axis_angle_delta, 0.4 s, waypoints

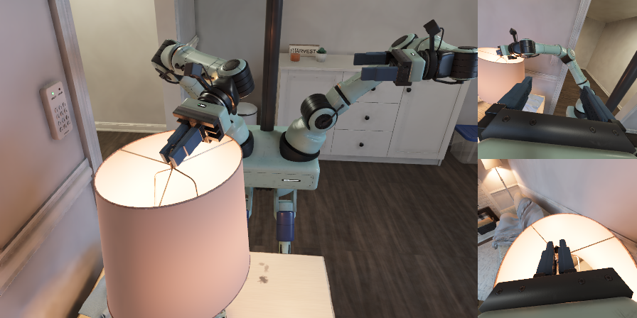R 587 -179 1203, 81 -44 -38, -48 -88 0, 11. L 270 208 1287, -4 -100 -7, -100 4 6, 94. Camera 1123 -27 1511, -86 -5 -50, -7 100 1

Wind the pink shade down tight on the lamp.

right position: -0.1 0.1 -0.4; rotation: -0.01 0.03 -1.00 19.2; gripper: 0.6
left position: 0.1 -0.1 0.0
